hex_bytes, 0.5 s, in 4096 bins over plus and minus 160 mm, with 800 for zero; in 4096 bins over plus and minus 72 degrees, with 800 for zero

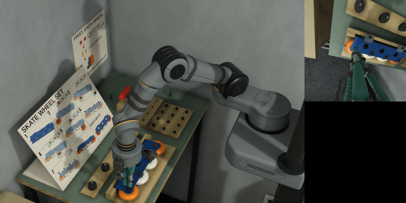R -73 1217 951, 0 100 0, -58 0 81, 7. Base. Camera 1304, 1 66 75, 100 -1 0

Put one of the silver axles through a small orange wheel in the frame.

80280086B800800800FFD800800800
